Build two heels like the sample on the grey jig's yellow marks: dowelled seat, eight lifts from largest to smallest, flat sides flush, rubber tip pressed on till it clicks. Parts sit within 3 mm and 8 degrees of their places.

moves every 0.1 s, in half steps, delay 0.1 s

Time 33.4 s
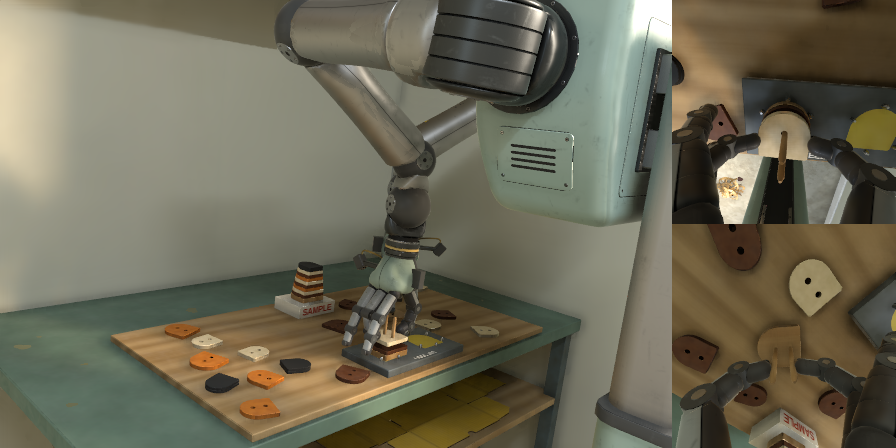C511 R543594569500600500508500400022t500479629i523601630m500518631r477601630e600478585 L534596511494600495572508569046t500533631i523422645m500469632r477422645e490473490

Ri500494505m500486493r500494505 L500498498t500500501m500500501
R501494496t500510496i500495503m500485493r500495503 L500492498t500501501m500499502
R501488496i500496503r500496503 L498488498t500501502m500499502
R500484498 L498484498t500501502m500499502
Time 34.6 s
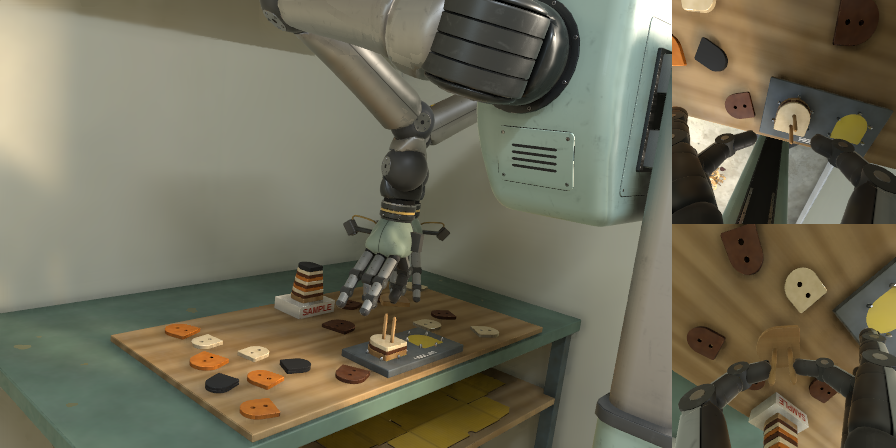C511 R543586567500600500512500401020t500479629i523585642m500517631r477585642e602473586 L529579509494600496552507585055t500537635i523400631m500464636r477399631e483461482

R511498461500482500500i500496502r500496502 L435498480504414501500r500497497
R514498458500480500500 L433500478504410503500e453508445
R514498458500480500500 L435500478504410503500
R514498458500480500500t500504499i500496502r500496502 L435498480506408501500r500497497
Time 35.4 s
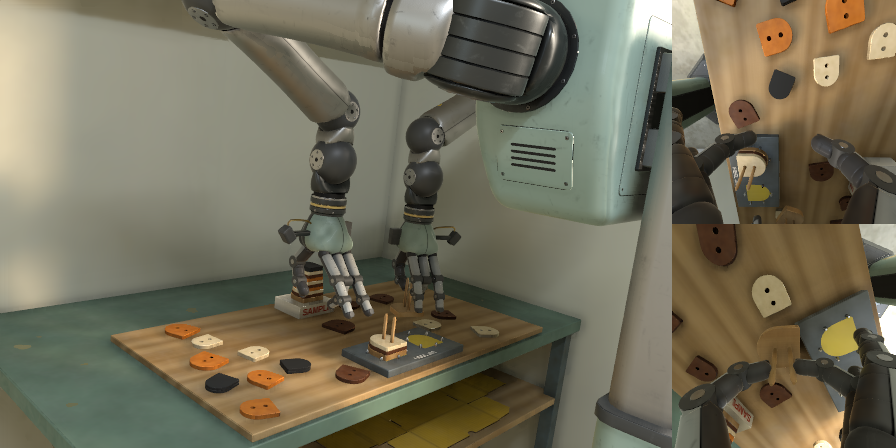C511 R548585551500600500540500408020t500479629i523580644m500517631r477580644e599472585 L500578501497600498429500570056t500538635i523398629m500464636r477401632e462466455

R514498458500480500500 L433498479502410500500r500496496
R514498458500480500500 L435498480502410500500r500498498
R514498458498480500500 L435500480502408500500e485510448
R513498460500480500500 L434506482502410500500e487512451
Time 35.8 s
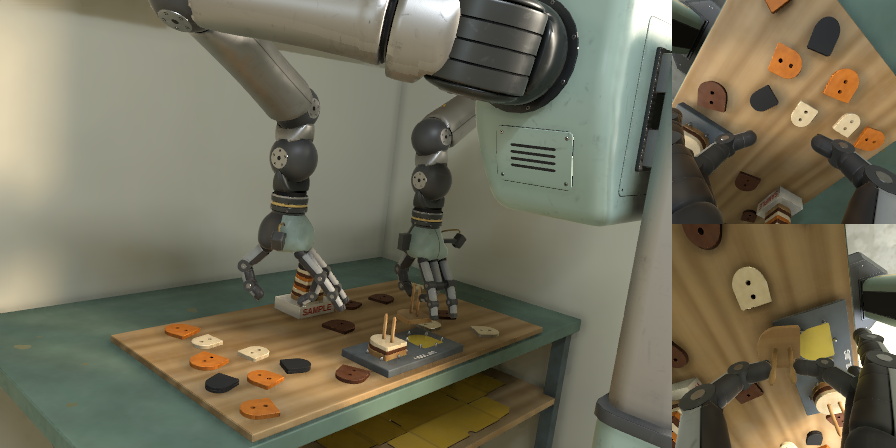C511 R551585542500600500554500416020t500479629i523580644m500517631r477580644e595472583 L485578496498600498400498508056t500538635i523398629m500464636r477398629e457469441

R513500460500480500500 L434514482502410500500e490520457
R512500466500484500500 L437534480502414498500e494530468
R511498472500486500500 L440552481502418498500
R508500477500490500500 L450562485500430500500
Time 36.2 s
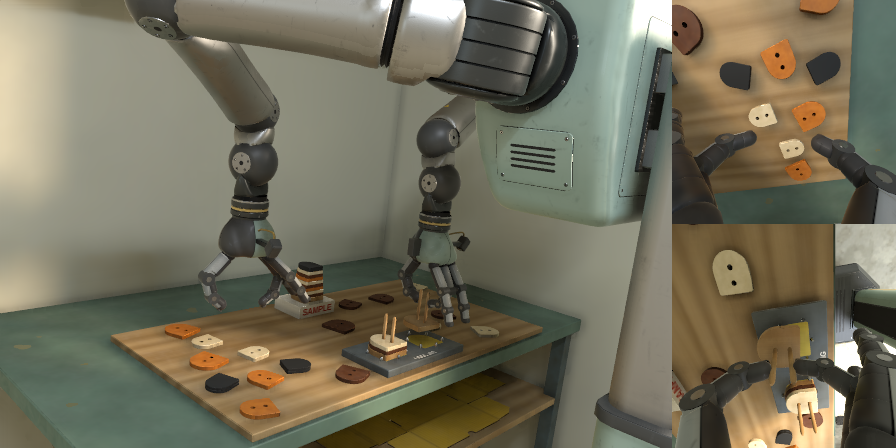C511 R553586534500600500565500424020t500479629i523580644m500517631r477580644e591473582 L470582492499600499418499443056t500538635i523398629m500464636r477398629e454473431

R505502485500492500500 L459562488500446500500
R506506491 L473554491502462500500
R505508497 L483542493502474500500
R502506498 L492526497502486500500
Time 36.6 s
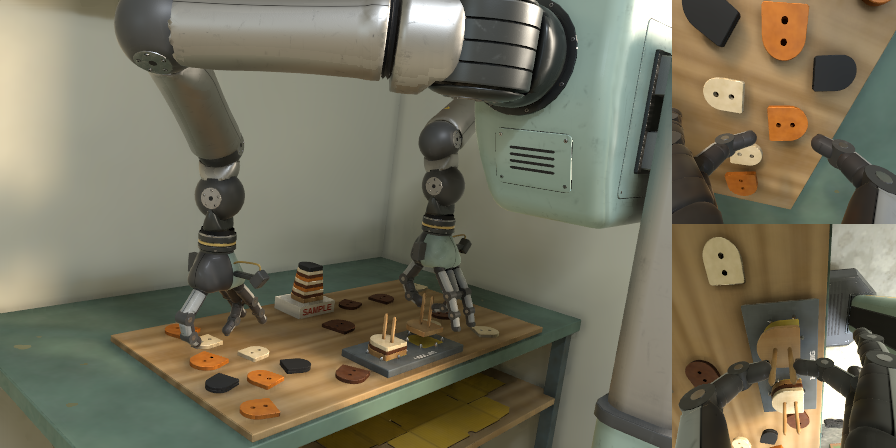C511 R554586530500600500570500429020t500479629i523580644m500517631r477580644e588474581 L461596489500600500450500413056t500538635i523398629m500464636r477398629e454482428

R502502498 L500514498
L502506498500500502500
hold
R502500500 L502498500500500500500
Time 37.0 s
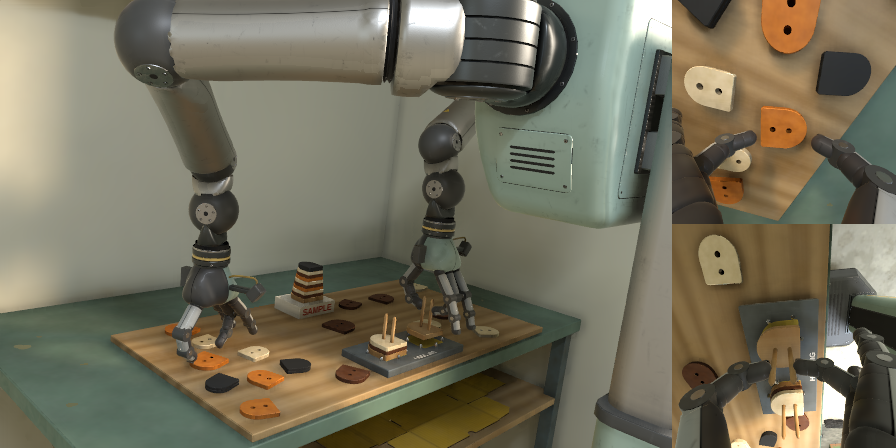C511 R554587530500600500570500429020t500479629i523580644m500517631r477580644e588475581 L459601489500600500456500410056t500538635i523398629m500464636r477398629e454485428

hold
hold
hold
R504498501 L504498501
L506498501
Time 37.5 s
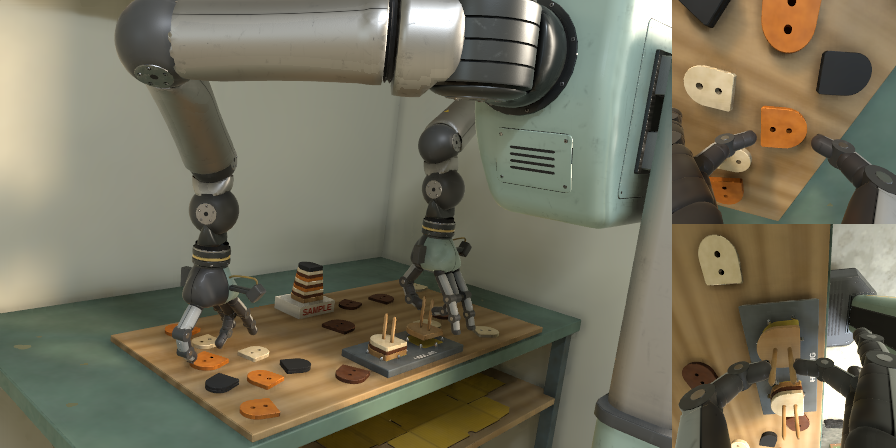C511 R554588530500600500570500429020t500479629i523580644m500517631r477580644e588475581 L459601489500600500456500410056t500538635i523398629m500464636r477398629e454485428

R504500501
hold
hold
hold
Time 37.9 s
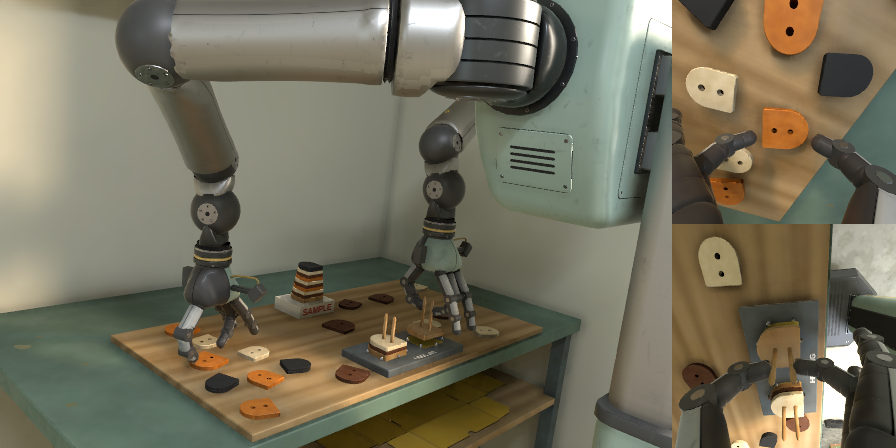C511 R555588530500600500570500429020t500479629i523580644m500517631r477580644e588475581 L460601489500600500456500410056t500538635i523398629m500464636r477398629e454485429

R502498498500496500500 L502504498500502500500
R505500497498494500500 L504510499
R505504497 L504516499
R504506499500498500500 L502518498t500498498m500502498
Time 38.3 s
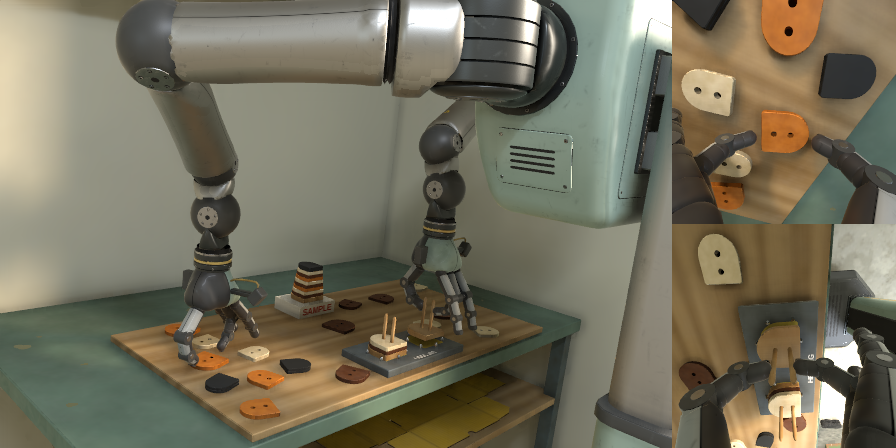C511 R555588530500600499572499431020t500479629i523580644m500517631r477580644e589475581 L460602489500600500455500411056t500538635i523398629m500464636r477398629e454486429

R502506500 L500512498t500495494m500505494
R500508498 L500506498
R500510498 Lm500504497
R502512500t500503499i500499500m500496498r500499500 Lt500500502m500502500
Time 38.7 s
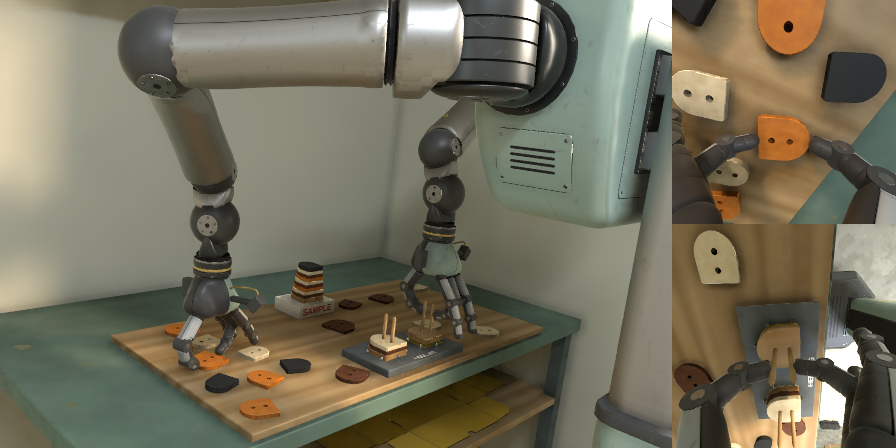C511 R555590530501600499572499431020t500479629i523580644m500517631r477580644e588477581 L460605489500600500455500411048t500534630i523398629m500468631r477398629e454488430

Rt500501500m500498500 Lt500500504i500502502m500505500r500503503
Rt500499500i500501500m500501500r500501500 Lt500499503i500503503m500506498r500505505
Ri500501500r500501500 Lt500497500i500504504
Rt500499500 Lt500496498i500505504m500506498r500502502
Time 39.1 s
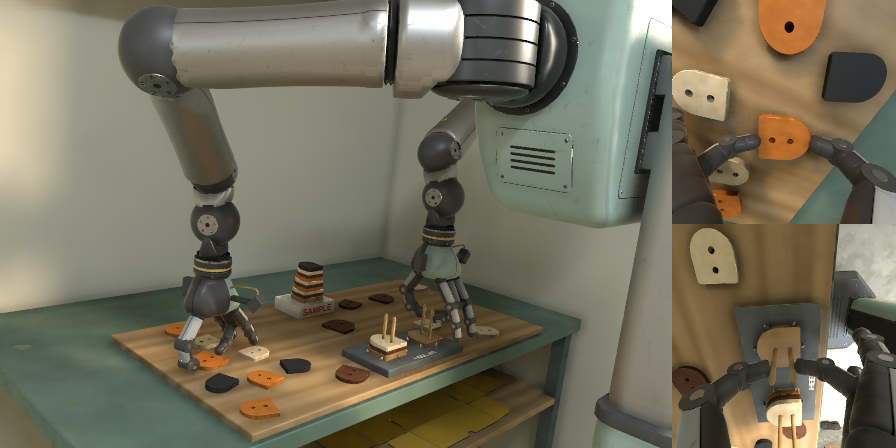C511 R555591530500600499572499431022t500478629i523580644m500518631r477580644e588478581 L460605489500600500455500411047t500535632i523400631m500470631r477401632e454488430

Rt500499500m500501500 Lt500495497
Rt500496500m500503500 Lt500496497i500502502
Rt500492501i500507496m500508500r500507496 Li500504503r500501501
Rt500495500i500514492r500514492
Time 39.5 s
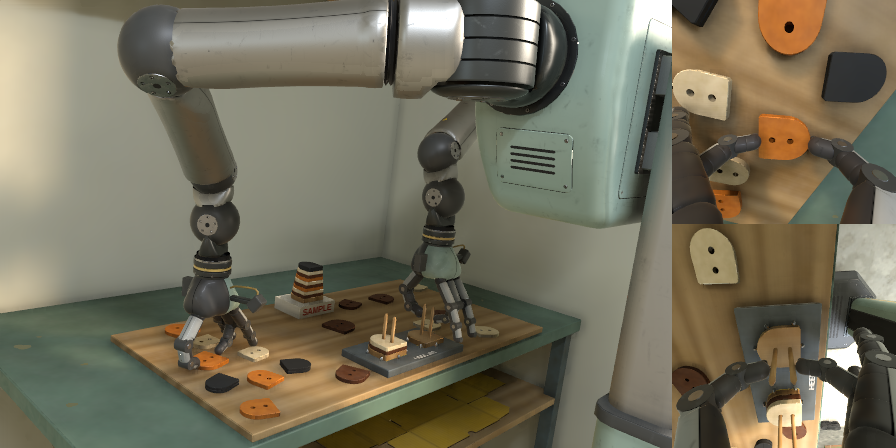C511 R555591530500600500572499431027t500476629i523580644m500520631r477580644e588478581 L460605489500600500455500411046t500534630i523401633m500470631r477402633e454488429

Rt500498500i500516490m500504500r500516490 Li500502502
Ri500512491r500512491 Lt500496499i500504503m500507498r500501501
Ri500508493r500508493
Ri500506495r500506495 Lt500495498m500509497r500502501
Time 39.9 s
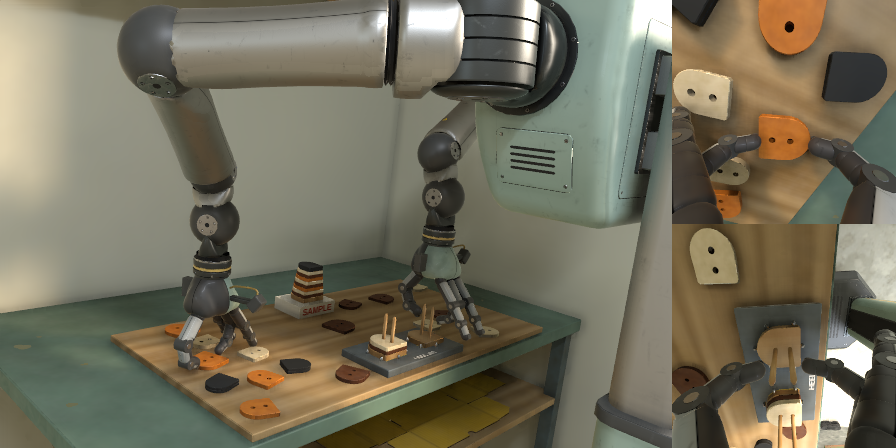C511 R555591530500600499572499431035t500472629i523596634m500525631r477596634e588478581 L460605489500600500455501411046t500534630i523403634m500470631r477403634e454488429

R502498498i500505496r500505496 Lt500494498i500505504r500502502
R502496498t500499500m500501500 L502498498t500493498i500506504m500510497r500502501
R502488498t500496500m500505500e494484497 L502496498m500511497r500505503
R500476500t500492502m500508502e496476497 L500492498t500492498m500512496r500505503
